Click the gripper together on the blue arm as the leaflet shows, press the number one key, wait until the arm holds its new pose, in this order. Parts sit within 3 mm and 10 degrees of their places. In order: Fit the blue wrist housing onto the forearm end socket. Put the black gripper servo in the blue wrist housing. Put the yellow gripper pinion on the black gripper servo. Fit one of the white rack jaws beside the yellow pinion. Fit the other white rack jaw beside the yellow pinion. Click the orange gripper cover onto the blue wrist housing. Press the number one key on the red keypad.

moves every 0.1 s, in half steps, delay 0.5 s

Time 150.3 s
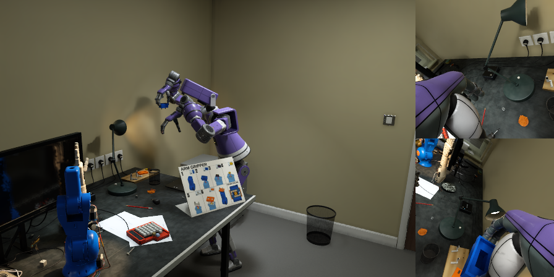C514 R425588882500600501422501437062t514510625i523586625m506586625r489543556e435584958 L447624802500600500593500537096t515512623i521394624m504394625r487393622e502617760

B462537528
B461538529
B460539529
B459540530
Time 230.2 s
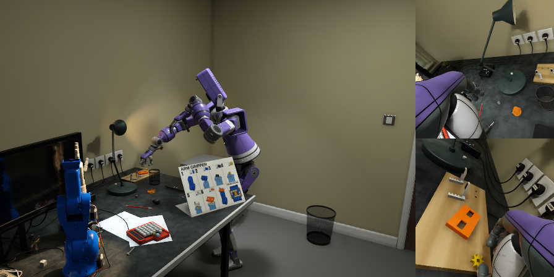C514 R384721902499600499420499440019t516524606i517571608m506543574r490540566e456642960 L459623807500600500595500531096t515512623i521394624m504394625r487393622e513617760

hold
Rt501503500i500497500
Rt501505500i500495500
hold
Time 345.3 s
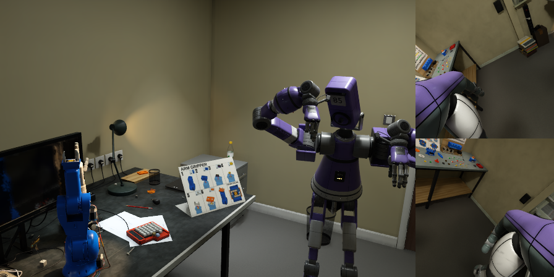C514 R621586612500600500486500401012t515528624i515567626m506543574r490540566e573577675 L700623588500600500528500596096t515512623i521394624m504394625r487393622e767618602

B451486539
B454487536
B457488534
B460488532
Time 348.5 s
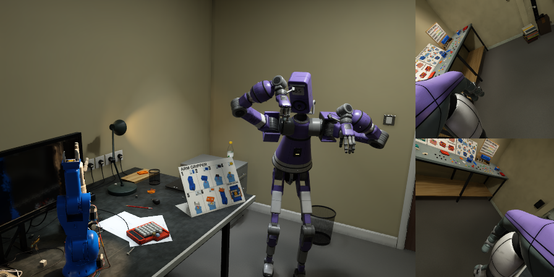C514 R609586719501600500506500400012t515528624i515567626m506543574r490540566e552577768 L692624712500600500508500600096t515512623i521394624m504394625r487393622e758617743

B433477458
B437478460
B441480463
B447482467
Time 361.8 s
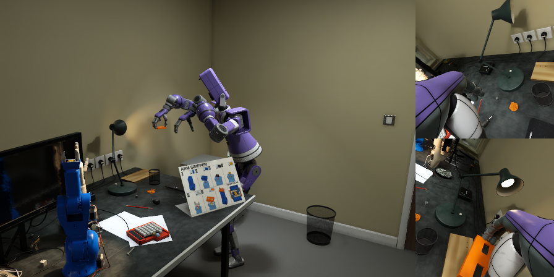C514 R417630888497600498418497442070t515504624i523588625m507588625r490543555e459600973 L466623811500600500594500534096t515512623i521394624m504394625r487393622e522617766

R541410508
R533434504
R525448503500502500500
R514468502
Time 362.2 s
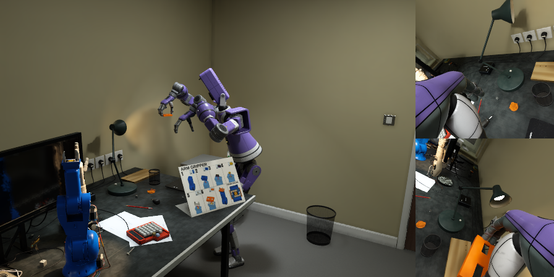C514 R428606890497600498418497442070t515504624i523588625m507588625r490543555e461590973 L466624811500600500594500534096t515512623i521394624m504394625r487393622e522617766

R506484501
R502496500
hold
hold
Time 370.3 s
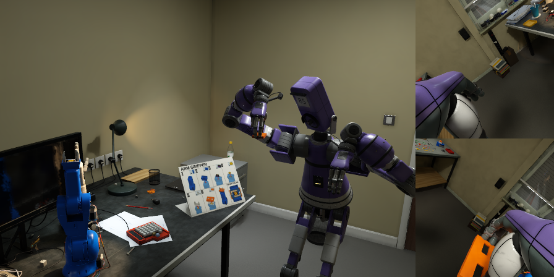C514 R559583613499600497465497406070t515504624i524588625m506588626r490543555e537579692 L627623562500600500558500581096t515512623i521394624m504394625r487393622e702617562

B578514447
B579514446
B578514447
B576514448
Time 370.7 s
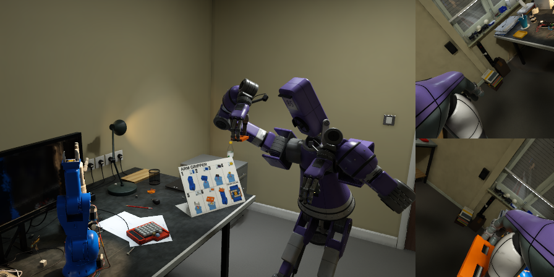C514 R536583599498600497451497413070t515504624i524588625m506588626r490543555e526579680 L595623538500600500570500571096t515512623i521394624m504394625r487393622e669617526

B574514449
B575514448
B573514450
B570513452
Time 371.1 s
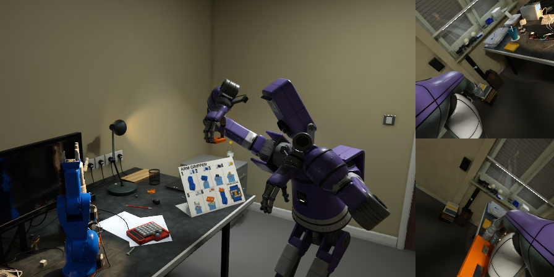C514 R510583589498600498438497422070t515504624i524588625m506588626r490543555e513579670 L559623519500600500580500560096t515512623i521394624m504394625r487393622e630617496

B570513452
B567512454
B566512455
B563512457
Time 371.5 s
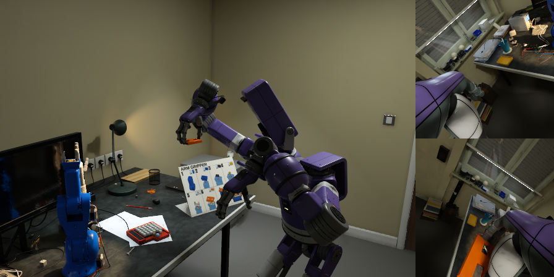C514 R485583583498600498427497432070t515504624i524588625m506588626r490543555e500579663 L523623507500600500588500547096t515512623i521394624m504394625r487393622e590617473

B561512459
B558512460
B556511461
B553510463
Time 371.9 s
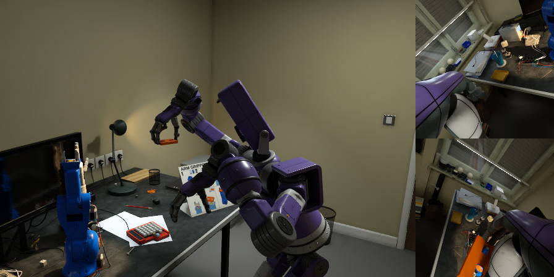C514 R461583581498600498418497442070t515504624i524588625m506588626r490543555e487579658 L488623500500600500594500535096t515512623i521394624m504394625r487393622e549617457

B551510465
B549510467
B546510469
B543509470
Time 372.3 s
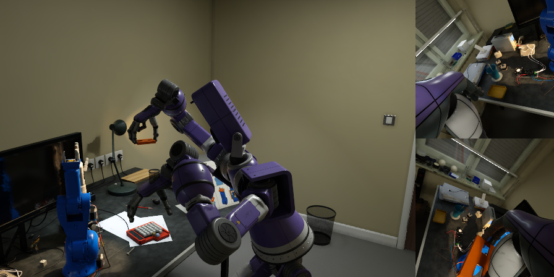C514 R440583581497600499412497452070t515504624i524588625m506588626r490543555e474579655 L457624498500600500597500523096t515512623i521394624m504394625r487393622e512617448

B539508473
B537507475
B534507477
B530507479
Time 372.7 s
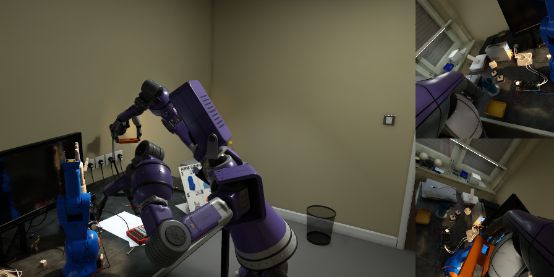C514 R422583584497600499408497461070t515504624i524588625m506588626r490543555e464579654 L432623500500600500599500513096t515512623i521394624m504394625r487393622e481617444

B526506482
B523505484
Ri498493500m501492499 B520504486
B516503489
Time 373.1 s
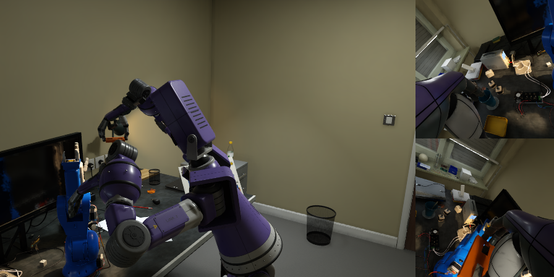C514 R409583587497600499405497469070t515504624i524588625m506588626r490543555e456579654 L412623503500600500600500506096t515512623i521394624m504394625r487393622e455617444

B513503491
B509502494
B505501496
hold
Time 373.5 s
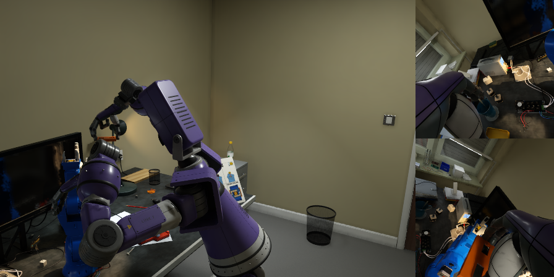C514 R401583590497600499404497474070t515504624i524588625m506588626r490543555e450579654 L399623505500600500600500500096t515512623i521394624m504394625r487393622e438617444

hold
hold
hold
hold
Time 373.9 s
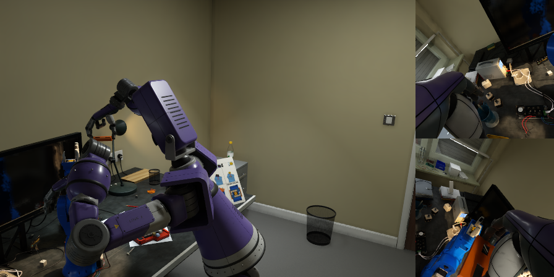C514 R397583591497600500403497476070t515504624i523588625m507588626r490543555e448579654 L393624506500600500600500498096t515512623i521394624m504394625r487393622e430617445

hold
hold
R495500498
R486502494500498500500
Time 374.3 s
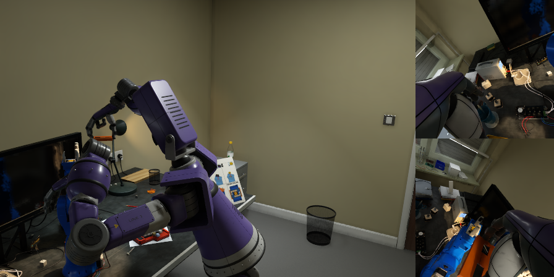C514 R397583592497600499403497476070t515504624i523588625m507588626r490543555e447579654 L393623507500600500600500498096t515512623i521394624m504394625r487393622e429617445

R470504486502498499500
R456506480502498499500
R437508474502498499500
R424510467503496501500
R418510463t500515499i501493500
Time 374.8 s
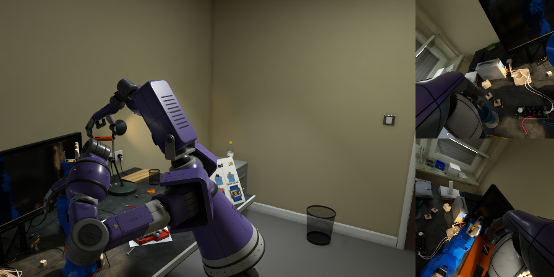C514 R397583592497600499403497476070t515504624i523588625m507588626r490543555e447579654 L393623507500600500600500498096t515512623i521394624m504394625r487393622e429617445

R418512463501496502500e457494452
R431516470e470496464
R449520479501498502500e475502473
R472520490
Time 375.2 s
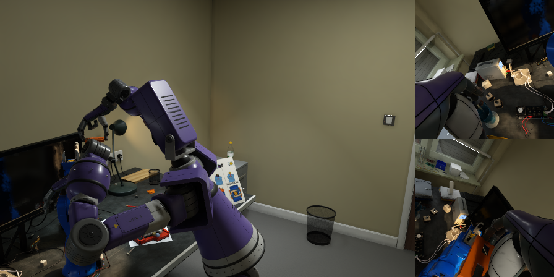C514 R388584588498600500403498474070t515504624i523588625m507588626r490543555e442578650 L393623507500600500600500498096t515512623i521394624m504394625r487393622e429617445

R488518495
R497512499500500500500
hold
hold
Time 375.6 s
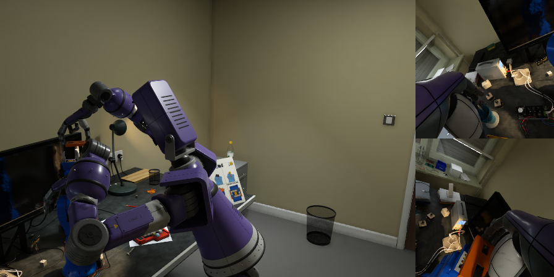C514 R372587580498600502404499472070t515504624i524588625m507588626r490543555e433577640 L393623507500600500600500498096t515512623i521394624m504394625r487393622e429617445

hold
R500502500
R500506500499502503500
R500510500
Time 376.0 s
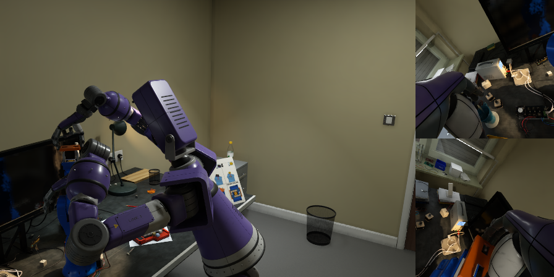C514 R368591579498600502404499471070t515504624i524588625m507588626r490543555e431579639 L393623507500600500600500498096t515512623i521394624m504394625r487393622e429617445

R500510500500502500500
R500510500
R500512500
R500512500t502516500i499493500m499492499
R500512500
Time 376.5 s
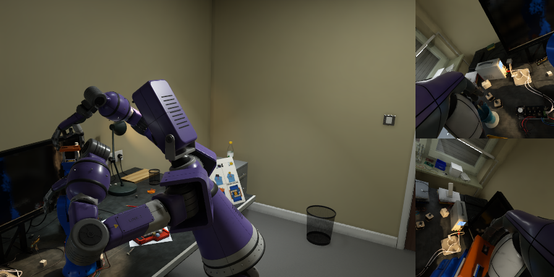C514 R368591579497600502404498472070t515504624i524588625m507588626r490543555e431579639 L393623507500600500600500498096t515512623i521394624m504394625r487393622e429617445

R500510500
R500510500
R500512500
R500512500
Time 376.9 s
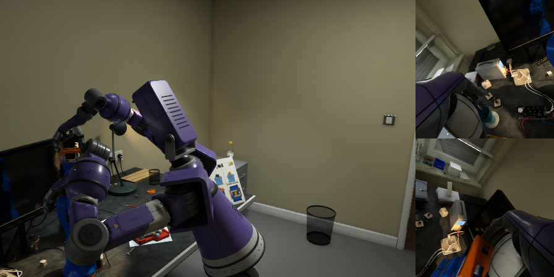C514 R368594579497600502404498473070t515504624i524588625m507588626r490543555e431580640 L393623507500600500600500498096t515512623i521394624m504394625r487393622e429617445

R500512500
R500512500
R500512500
R500512500t500516500
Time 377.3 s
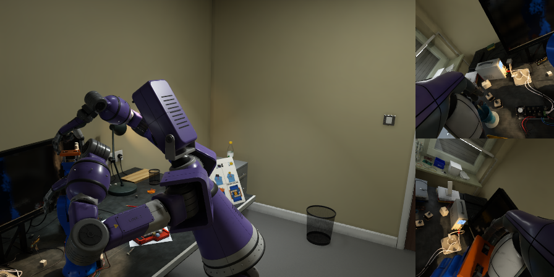C514 R368596579497600502404498473069t516504624i523588625m506588625r490543555e431581641 L393623507500600500600500498096t515512623i521394624m504394625r487393622e429617445

R500512500
R500512500
R500510500
R500512500
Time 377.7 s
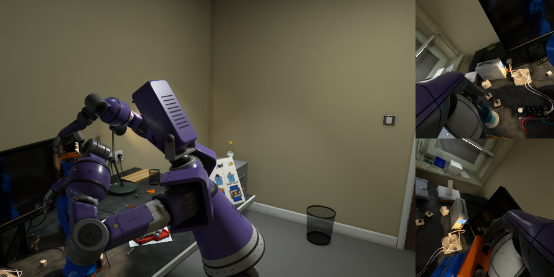C514 R368598579497600502404498473069t516504624i523588625m506588625r490543555e431582642 L393623507500600500600500498096t515512623i521394624m504394625r487393622e429617445

R500512500
R500512500
R500508500
hold
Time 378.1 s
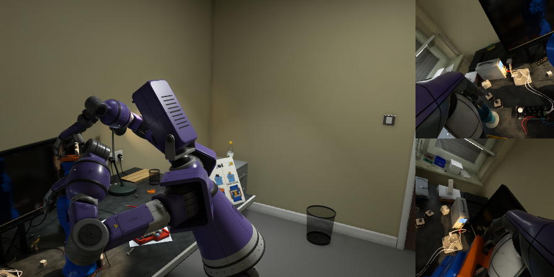C514 R368601579497600502404498473069t516504624i523588625m506588625r490543555e431584642 L393623507500600500600500498096t515512623i521394624m504394625r487393622e429617445

hold
R500500500
hold
R500502500t500527498i499488501m500487499r500500501
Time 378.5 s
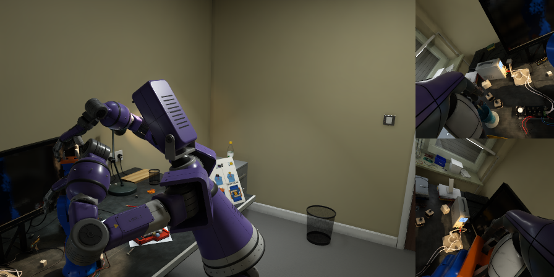C514 R368603579497600502404498473069t515504624i523588625m506588625r490543555e431585643 L393623507500600500600500498096t515512623i521394624m504394625r487393622e429617445

R500506500t502541493i499480499m500480497
R500510500t502545491i499478499m500478496
R500514500t503545490i499477497m500477495
R500516500m499477495e505500504
R498520501
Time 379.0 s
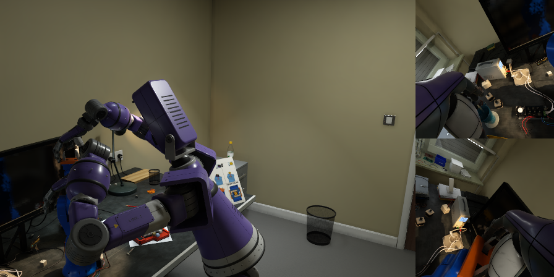C514 R368604579497600502404498473069t515504624i523588625m506588625r490543555e431585643 L393623507500600500600500498096t515512623i521394624m504394625r487393622e429617445

R498524501i498477498r500500499
R498526501
Rt504546490i499478498
R498520501
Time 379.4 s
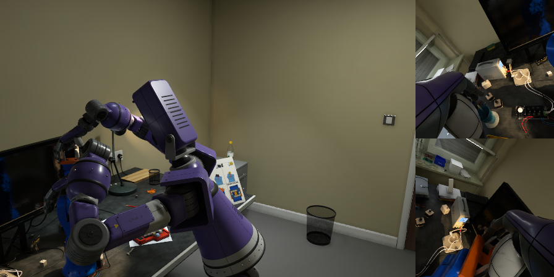C514 R368604579497600501404497473068t514505624i524588626m507588625r490543556e431586643 L393623507500600500600500498096t515512623i521394624m504394625r487393622e429617445

R498514501
R498508501
R498504501
R500500500
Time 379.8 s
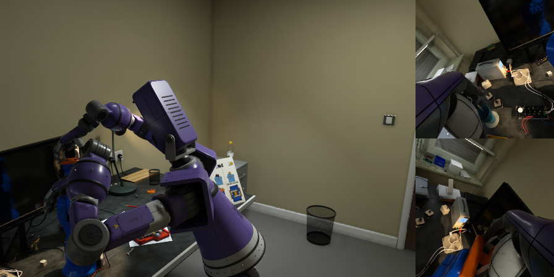C514 R368605579496600501404497473068t514505624i523588625m506588625r490543556e431585644 L393623507500600500600500498096t515512623i521394624m504394625r487393622e429617445

R500498500
hold
hold
Rt501524498i499489500m500488498
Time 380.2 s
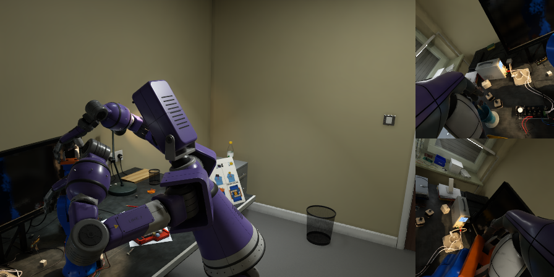C514 R368605579497600502404498473068t514505624i524588625m506588625r490543555e431585643 L393624507500600500600500498096t515512623i521394624m504394625r487393622e429617445

Rt499500500i500499500m500499500
Rt500499500i500501500m500501500
Rt500499500i500502500m500501500
Rt500499500i500502500m500502500
Rt500498500i500503500m500503500
Rt501492500i500508500m500509500r500499504
Rt501491500i500509500m500510500r500499505
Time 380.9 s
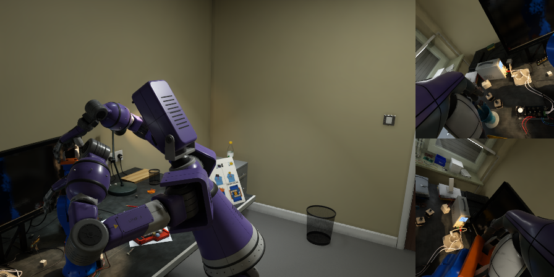C514 R368604579497600502404498473069t514504624i524588625m507588625r490543555e431585643 L393623507500600500600500498096t515512623i521394624m504394625r487393622e429617445

Rt501495500i500506500m500506500r500499505
Ri500501500m500501500r500499506
Rt500502500r500499505
Rr500499504
R500496500r500499502
R500486500
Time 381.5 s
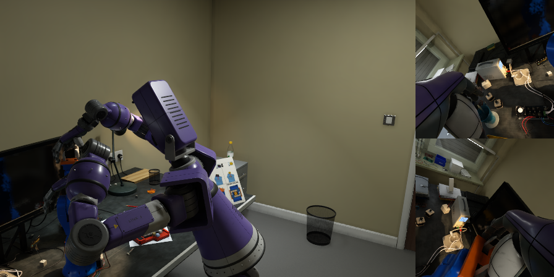C514 R368604579497600502404498473087t515495624i524597625m507597626r490542558e431585643 L393623507500600500600500498096t515512623i521394624m504394625r487393622e429617445

R500470500r500500501
R500452500
R496438513500504500500 L502500495
R489432535500514500500 L504500482500496500500e518492482
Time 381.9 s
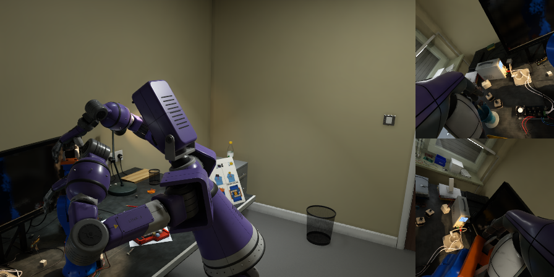C514 R368604579497600502404498473088t515495624i524598626m507599626r490541565e431585643 L393623507500600500600500498096t515512623i521394624m504394625r487393622e429617445

R486454565500522500500 L509500466500494500500e538480465
R488500594500524500500 L513500451500492500500e558472450
R502548605500524500500 L518500439500494500500e577472440
R523580596500524500500 L520500429500492500500e587476442
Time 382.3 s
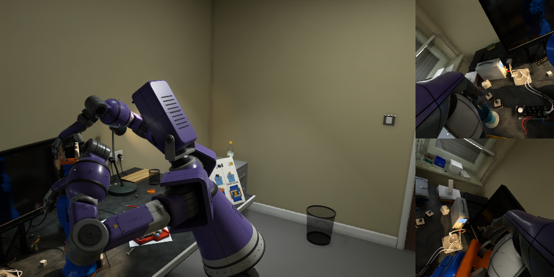C514 R368599579497600502404498473088t515496624i524598626m507599626r490540566e431582642 L393623507500600500600500498096t515512623i521394624m504394625r487393622e429617445

R544594581500524500500 L521500424500492500500e592486446
R554598566500522500500 L525500422500492500500
R558600560499522498500 L529502425500492500500
R561604558499524498500e569548552 L531500425500492500500
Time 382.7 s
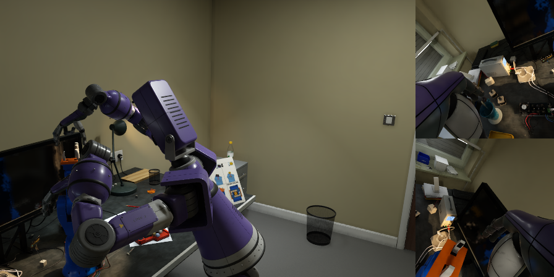C514 R366590591498600502401498485088t515496624i524598626m507599626r490540566e434580643 L395623500500600500600500502096t515512623i521394624m504394625r487393622e436614439

R561604558501524497500 L535500428500492500500
R562604556501522497500 L542500429500492500500
R561602554499522498500 L547500433499492498500
R563604557499524498500 L550500436499492498500
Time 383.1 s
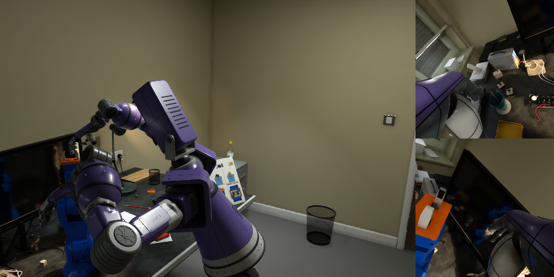C514 R373608609497600502400497502088t515496624i524598626m507599626r490540566e445591659 L399624485500600500600500507096t515512623i521394624m504394625r487393622e455611428

R563602557499524498500 L553500441500492500500
R561602554500522500500 L558500446500492500500
R562604556500524500500 L557500448500492500500
R562602556499524498500 L551500456500492500500
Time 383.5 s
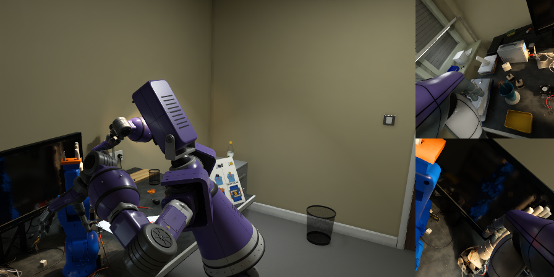C514 R385630621499600502402498518088t515496624i524598626m507599626r490540566e460602669 L407624470500600500599500513096t515512623i521394624m504394625r487393622e476609422

R563606557499524498500e582520498 L543500465500494500500
R562604556500522500500e576518495 L530500476500494500500e529508512
R562604556500524500500 L517500485e523498510
R560600555500524500500e556502491 Le514492506
